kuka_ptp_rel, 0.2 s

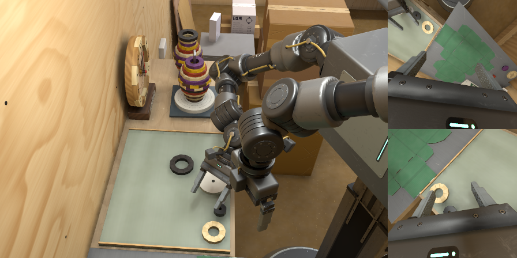R joints 31 48 -62 132 -33 -61 -95, 449 -169 116, 63 33 -70, 46 -89 0, 80. L joints 145 0 -135 110 -31 39 -161, 454 60 395, 0 0 -100, 0 100 0, 110. Torso joints 915. Base. Camera 741 461 1091, -26 -66 -70, -93 37 0

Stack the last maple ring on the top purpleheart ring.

R: PTP_REL {A1 -6.30, A2 -6.24, A3 0.07, A4 -2.59, A5 12.30, A6 -4.09, A7 -15.57}
L: PTP_REL {A1 0.08, A2 -0.04, A3 0.06, A4 -0.07, A5 -0.02, A6 0.14, A7 0.03}
